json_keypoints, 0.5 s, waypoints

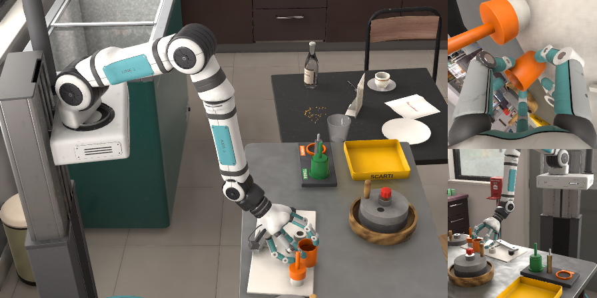R 610 -278 57, 65 -36 -67, 30 93 -20, 59, tips 0 -33 147, 43 -14 147, 27 36 147, -20 29 148, -43 -14 147. Base. Camera 282 -1619 1340, 8 82 -57, 99 -12 -4
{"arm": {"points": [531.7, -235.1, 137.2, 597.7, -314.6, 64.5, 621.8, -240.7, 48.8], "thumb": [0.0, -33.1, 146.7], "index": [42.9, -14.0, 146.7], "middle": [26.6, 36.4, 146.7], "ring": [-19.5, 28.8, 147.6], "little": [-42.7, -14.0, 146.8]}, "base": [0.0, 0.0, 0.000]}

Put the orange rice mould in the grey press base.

{"arm": {"points": [548.7, -179.2, 185.1, 616.9, -251.9, 110.9, 636.5, -191.9, 98.1], "thumb": [0.0, -23.0, 142.9], "index": [42.8, -13.5, 146.7], "middle": [26.1, 36.6, 146.7], "ring": [-12.3, 15.4, 142.1], "little": [-42.6, -13.5, 146.7]}, "base": [-0.1, -0.1, 0.000]}
